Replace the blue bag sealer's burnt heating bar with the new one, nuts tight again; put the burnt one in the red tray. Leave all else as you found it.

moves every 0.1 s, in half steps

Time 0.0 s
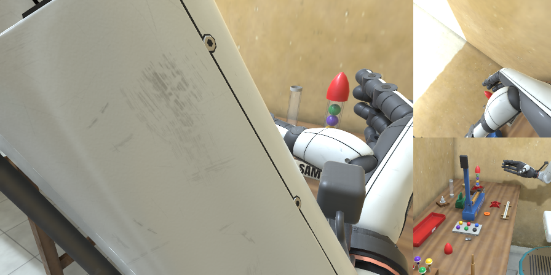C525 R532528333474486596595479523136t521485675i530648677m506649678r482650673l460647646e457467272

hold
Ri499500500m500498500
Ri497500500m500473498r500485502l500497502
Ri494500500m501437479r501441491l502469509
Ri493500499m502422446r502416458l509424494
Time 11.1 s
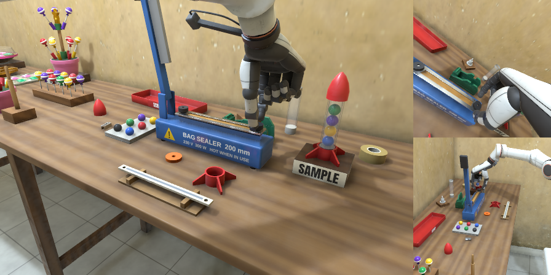C525 R530557397500600500555500584021t521537677i529596679m503562606r486558594l470556585e416496337

R496478498m499500500
R498486499i500500499
Rm498500500
hold
Ri500500501
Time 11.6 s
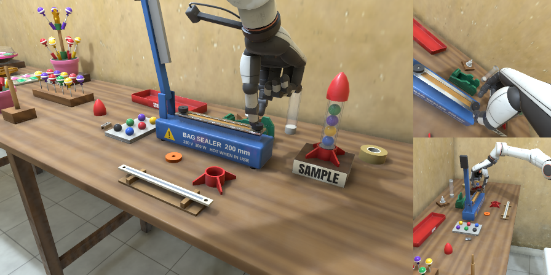C525 R530555397500600500555500584021t521537677i530597678m501562605r486558594l470556585e416496337

hold
Ri501500500m499500500
hold
Rt500495501i502505501m499500504
Rt500479503i504521504m500505528r499499500
Rt500463502i508539502m499531557
Rt501458498i508539498m501573565
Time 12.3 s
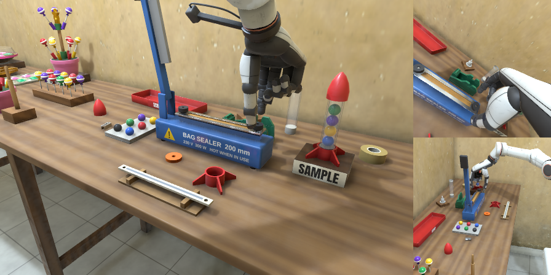C525 R530555397500600500555500584054t521517680i537621682m505564634r485557594l470556585e416496337

Rt501467496i507523496m498574544
Ri501514496
Ri497507498m501526501
Ri495505499m502514500
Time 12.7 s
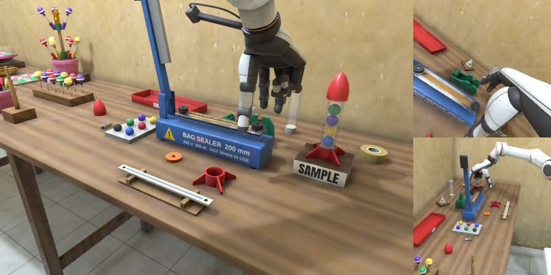C525 R530555397500600500555500584136t522484675i541647677m503640678r485557594l469556585e416496337

Ri496501500m503510500
hold
Ri498500500m502501500
Ri497500500m501490500
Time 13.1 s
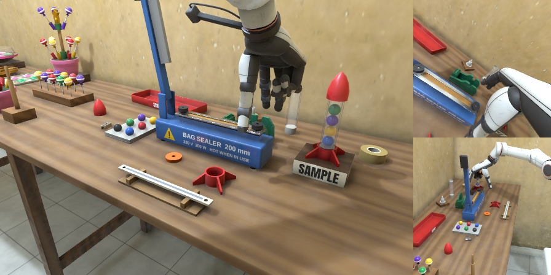C525 R530555397500600500555500584136t522484675i536649677m506649678r485557594l469556585e416496337

Ri493500500m500457492
Ri490500499m500424462
Ri491500499m501429437
Ri493500499m506459443
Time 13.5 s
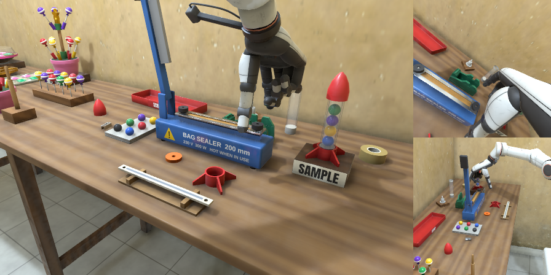C525 R530555397500600500555500584102t522484675i525648676m509567629r485557594l469556585e416496337

Ri496500500m503488467
Rm500497487
Ri499500500m500499493
hold
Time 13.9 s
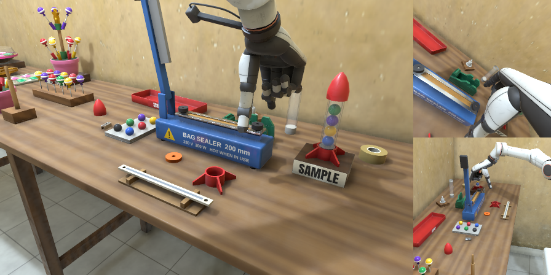C525 R530555397500600500555500584099t522484675i522647677m508562606r485557594l469556585e416496337

Rt500503501i499498501
Rt500508501i499494501
Rt500511501i500489501
Rt500511501i500488501
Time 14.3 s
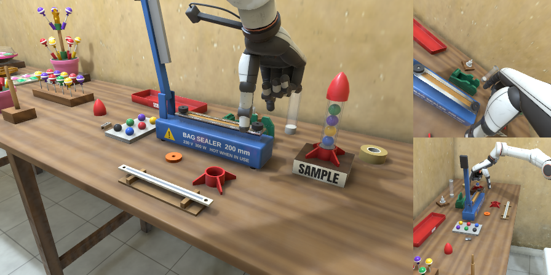C525 R530555397500600500555500584084t522494677i522637678m508561605r485557594l469556585e416496337

Rt500512500i500488500
Rt499512500i499489500
Rt500511500i500490500
Rt500511500i500489500m501500500
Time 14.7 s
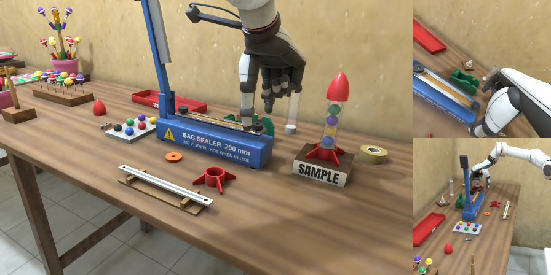C525 R530555397500600500555500584063t521508677i521623678m508561605r485557594l469556585e416496337

Rt500511500i500490500
Rt500510500i500489500
Rt500510500i500489500
Rt500510500i500488500
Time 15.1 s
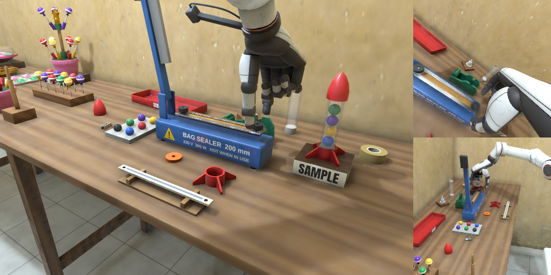C525 R530555397500600500555500584044t522520677i522609678m509561605r485557594l469556585e416496337

Rt500509500i500488500
Rt500509500i500494500
Rt500499500
Rt501510498i501487497m500500498r500500498l501500498
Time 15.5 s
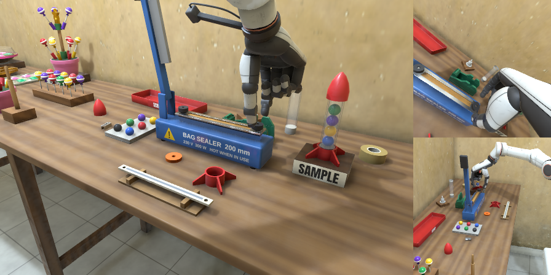C525 R530555397500600500555500584032t521527677i522601678m509561605r485557594l469556585e416496337

Rt500502500i500498500m500501500r500500499l501500500
Rt500505500i499500500
Rt500505500i500498500m500500501
Rt501520496i502481495m500500496r500501497l500500497
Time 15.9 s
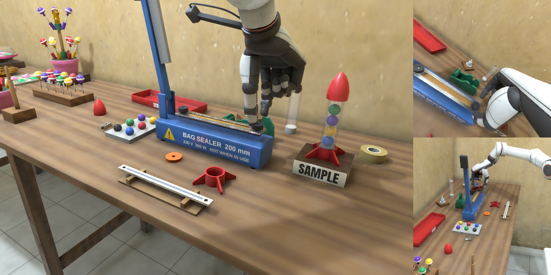C525 R530555397500600500555500584022t522535676i522595678m509562605r485557593l470556584e416496337

Rt499500500i500502500m500500501r500500501l501500500
Rt499495501r500500501l500500501
Ri498513503
hold
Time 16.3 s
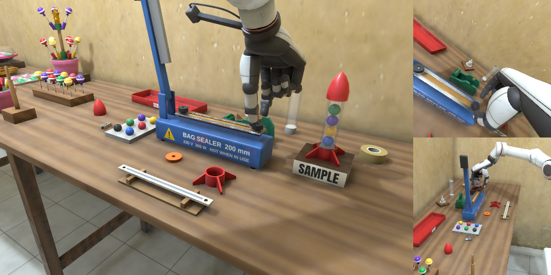C525 R530555397500600500555500584025t521534677i521599678m509562606r485557594l469556585e416496337

Rl501500500
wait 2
R498508499
R497518501
R497522501
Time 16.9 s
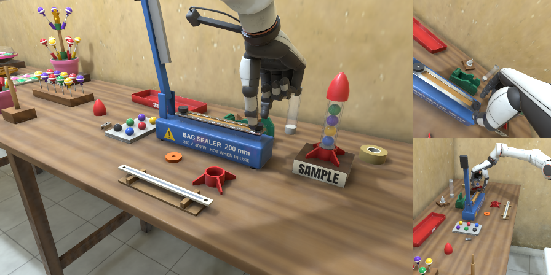C525 R530557397500600500555500584026t521534677i521599678m509562606r485557594l470556585e416496337

R497518501
R498510499
hold
hold
hold
